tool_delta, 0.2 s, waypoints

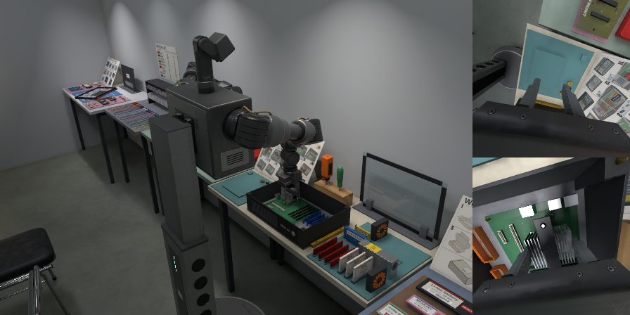R 200 996 1685, 0 100 0, 83 0 56, 70. L -63 823 1916, 0 100 0, 78 0 62, 43. Base. Camera 1054, -3 42 91, 100 7 0

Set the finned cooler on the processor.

R501500501500500500490 L500500500 B500500500
